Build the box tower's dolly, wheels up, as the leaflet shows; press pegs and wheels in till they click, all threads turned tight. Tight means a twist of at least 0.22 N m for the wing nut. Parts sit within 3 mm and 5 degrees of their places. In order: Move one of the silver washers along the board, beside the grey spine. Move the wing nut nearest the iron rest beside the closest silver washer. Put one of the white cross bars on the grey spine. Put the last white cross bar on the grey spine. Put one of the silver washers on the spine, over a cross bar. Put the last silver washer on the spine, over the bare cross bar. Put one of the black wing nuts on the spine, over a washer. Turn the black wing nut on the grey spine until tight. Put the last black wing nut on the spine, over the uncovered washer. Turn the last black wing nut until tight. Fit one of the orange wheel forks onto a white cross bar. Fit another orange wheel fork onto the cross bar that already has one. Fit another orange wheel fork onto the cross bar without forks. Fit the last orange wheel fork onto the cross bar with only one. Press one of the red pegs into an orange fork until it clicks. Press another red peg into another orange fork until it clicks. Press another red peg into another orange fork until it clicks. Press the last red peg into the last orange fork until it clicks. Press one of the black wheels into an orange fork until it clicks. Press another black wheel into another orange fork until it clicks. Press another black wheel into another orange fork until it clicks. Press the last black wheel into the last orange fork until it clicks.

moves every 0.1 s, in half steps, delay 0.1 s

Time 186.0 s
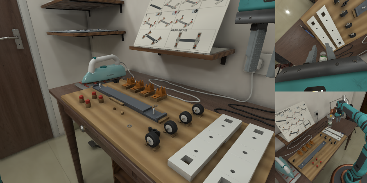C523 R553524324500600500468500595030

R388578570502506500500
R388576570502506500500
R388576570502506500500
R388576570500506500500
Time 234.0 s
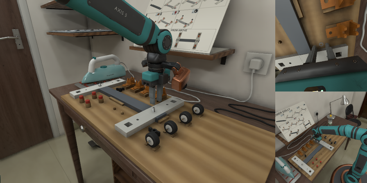C523 R517574398500600500574500567030

R498514498
R498520498
R498522498
R500516498
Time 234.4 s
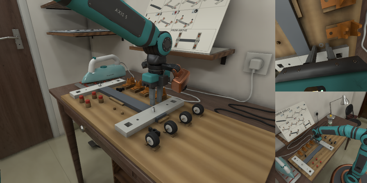C523 R517576398500600500574500567030

R500512498
hold
hold
R498500498500500500470
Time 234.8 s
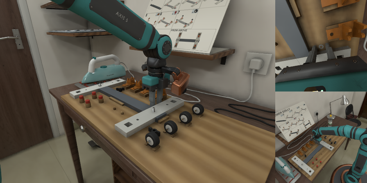C523 R517578398500600500574500567030

hold
hold
hold
R500498498
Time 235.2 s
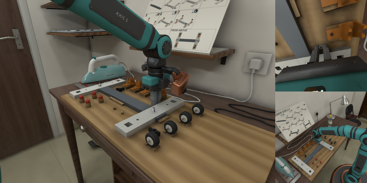C523 R517578398500600500574500567014

R500486498
R499468496
R495444481
R491430459
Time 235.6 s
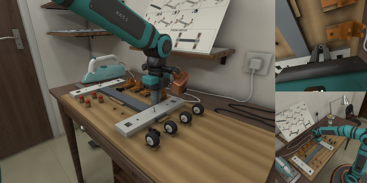C523 R517576398500600500574500567014

R486430431
R482440410
R480462406
R481484416
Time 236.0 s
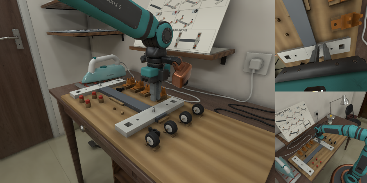C523 R515566388500600500574500567014

R486508442
R492522467
R495524485
R497518494
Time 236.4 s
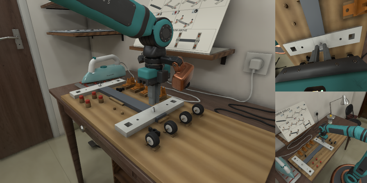C523 R513566379500600500574500567014

hold
hold
R500500498
hold
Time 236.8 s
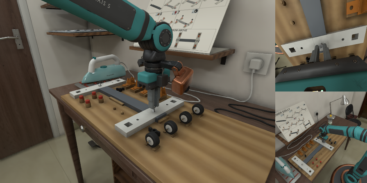C523 R513569379500600500574500567014

hold
R498500500
R498504500502500498500
R498506500
R498508500
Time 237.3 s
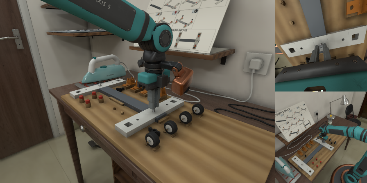C523 R513569379500600500574500567014

R498510500502500500500
R498512500
R500512498
R500512498
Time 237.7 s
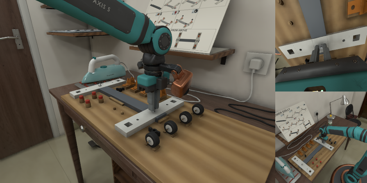C523 R513571379500600501574499567014

R500510498
R500510500
hold
R498504498
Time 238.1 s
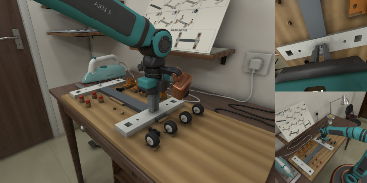C523 R513573379501600501574499567014

R498500498
hold
hold
R498500498500500500511
hold
